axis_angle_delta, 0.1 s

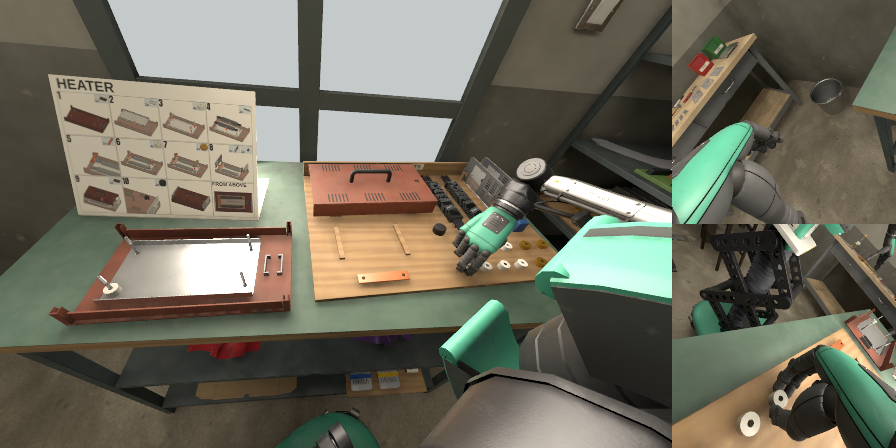R 209 -518 26, 0 0 -100, -6 100 0, 15, tips 15 31 124, 24 60 125, 6 61 125, -10 40 64, -22 39 58. L 377 424 166, -1 0 -100, -85 -52 1, 96, tips 15 12 123, 21 -106 124, 4 -106 125, -13 -107 122, -28 -104 102. Base. Head -35 37. Camera 140 -50 446, 55 -46 -70, -57 -82 9

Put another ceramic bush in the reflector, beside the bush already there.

right position: 0.0 0.0 0.3; gripper: 0.0; thumb: 0.1 1.0 -0.2; index: -0.1 -0.5 -0.1; middle: -0.1 -0.5 -0.2; ring: 0.0 0.0 -0.3; little: 0.1 0.0 -0.2
left position: 0.0 0.0 0.0
base: 0.0 0.0 0.0
